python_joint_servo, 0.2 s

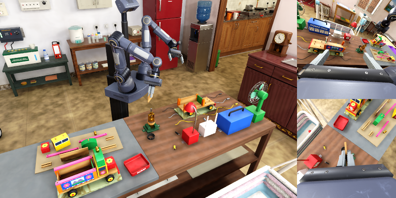R joints -2 11 -1 104 124 -72 105, 420 -385 317, 6 -53 -85, -99 -12 1, 5. L joints 29 -10 0 130 60 60 78, 369 192 358, 54 -74 -40, -68 -66 31, 110. Torso joints 546. Base. Camera 962 -1371 995, -42 74 -53, 87 49 0
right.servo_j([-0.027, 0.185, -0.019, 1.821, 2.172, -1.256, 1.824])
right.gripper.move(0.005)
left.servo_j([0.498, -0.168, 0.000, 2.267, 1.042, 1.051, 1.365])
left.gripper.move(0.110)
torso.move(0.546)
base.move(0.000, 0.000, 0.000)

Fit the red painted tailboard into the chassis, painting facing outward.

right.servo_j([-0.098, 0.249, 0.038, 1.776, 2.173, -1.279, 1.814])
right.gripper.move(0.000)
